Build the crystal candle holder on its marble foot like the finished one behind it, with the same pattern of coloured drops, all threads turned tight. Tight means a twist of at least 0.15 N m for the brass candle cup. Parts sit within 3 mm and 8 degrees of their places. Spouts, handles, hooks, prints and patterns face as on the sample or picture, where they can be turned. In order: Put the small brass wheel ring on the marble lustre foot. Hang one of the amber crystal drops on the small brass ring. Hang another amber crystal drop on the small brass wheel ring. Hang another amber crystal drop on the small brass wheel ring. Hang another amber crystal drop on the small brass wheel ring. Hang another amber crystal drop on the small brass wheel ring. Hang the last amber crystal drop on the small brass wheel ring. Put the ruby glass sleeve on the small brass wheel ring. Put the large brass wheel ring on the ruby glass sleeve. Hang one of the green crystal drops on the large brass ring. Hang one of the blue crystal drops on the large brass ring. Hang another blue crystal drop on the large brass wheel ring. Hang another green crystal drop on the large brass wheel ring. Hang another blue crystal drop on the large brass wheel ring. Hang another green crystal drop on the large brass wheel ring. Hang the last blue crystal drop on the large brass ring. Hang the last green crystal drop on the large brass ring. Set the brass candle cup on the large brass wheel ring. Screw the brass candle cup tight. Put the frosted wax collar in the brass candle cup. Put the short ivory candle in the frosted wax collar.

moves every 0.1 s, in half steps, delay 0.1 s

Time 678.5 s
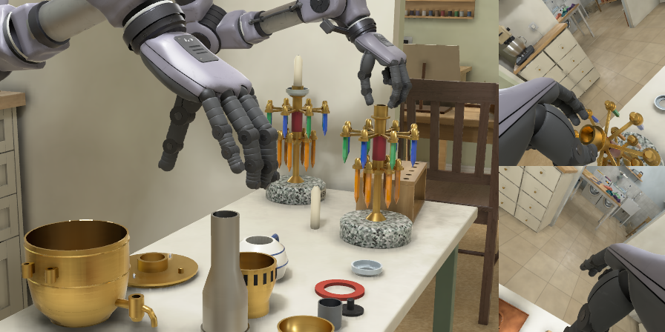C512 R491542445500600500588500453096t515488623i526605624m505606625r484606622l460602603e411515507 L567550643500600500422501562038t515480624i523426625m505426625r489460566l473462560e477519693

L468508438t500511500i501490500m500489500
L460536422t500511500i501489500m500489500
L460552411501502501500t500510500i501491500m500491500
L464558407m500495500
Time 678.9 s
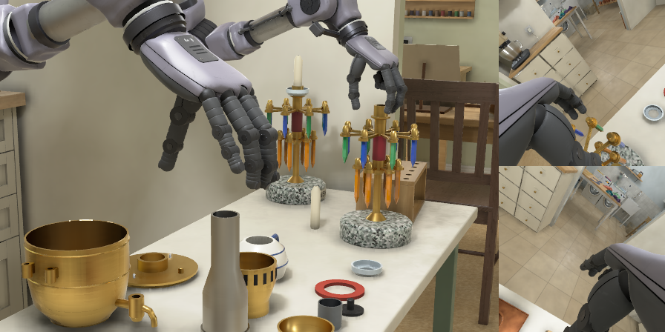C512 R490542445500600500588500453096t515488623i526605624m505606625r484606622l460602603e411515507 L560554629500600500422501563064t515492624i524414625m505413625r489460566l473462560e472526680

L474560408500502500500
L482562404500502500500
L494560407
L499564409500502500500
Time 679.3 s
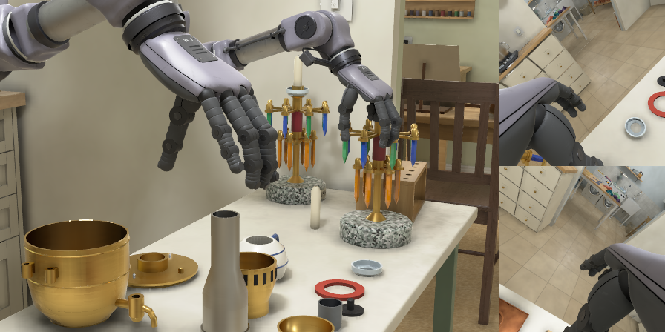C512 R490542445500600500588500453096t515488623i526605624m505606625r484606622l460602603e411515507 L555566609500600500423500564072t515497624i524410625m505410625r489460566l473462560e463532654

L503574423
L503586438501502499500
L503600456
L502608472499502499500
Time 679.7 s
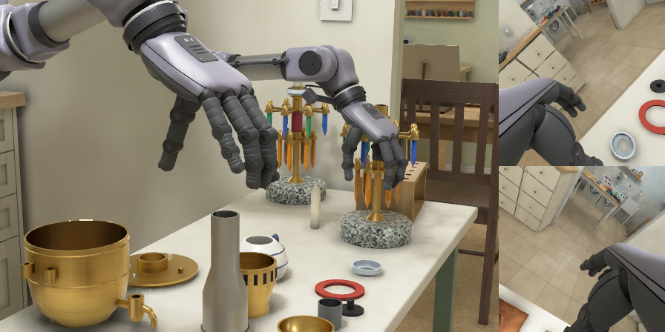C512 R491542445500600500588500453096t515488623i526605624m505606625r484606622l460602603e411515507 L555583593500600501424499565072t515497624i524410625m505410625r489460566l473462560e463530638

L501610487499502499500
L501604499
L502582504
L500558506500500500500
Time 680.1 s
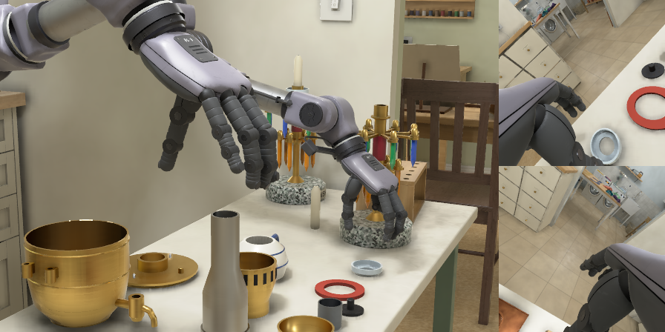C512 R491542444500600500588500453096t515488623i526605624m505606625r484606622l460602603e411515507 L555605590500600500425499566072t515497624i524410625m505410625r489460566l473462560e468528635

L502530504
hold
hold
hold
L497514500
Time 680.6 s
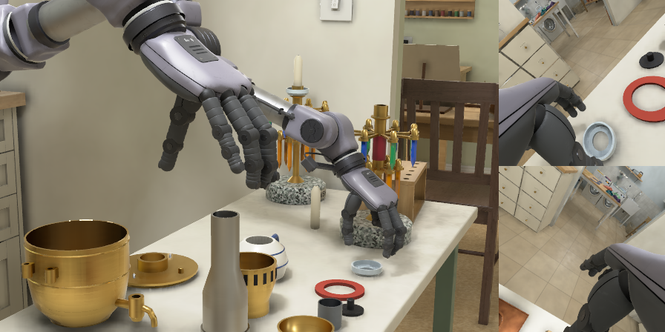C512 R491542445500600500588500453096t515488623i526605624m505606625r484606622l460602603e411515507 L556611590500600500425500566072t515497624i524410625m505410625r489460566l473462560e472526634

L497526500
L497532500
L499534501t500496500i500503500m500502500
L500530500t500493500i499506500m500505500
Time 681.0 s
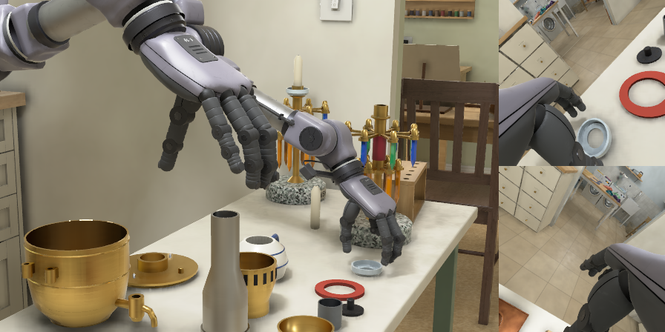C512 R490542445500600500588500453096t515488623i526605624m505606625r484606622l460602603e411515507 L555615590500600500425499566072t515497624i524410625m505410625r489460566l473462560e474525633

L500522500
L500512500t500494500i499506500m500505500
Lt500495500i499506500m500505500
Lt500495500m500505500
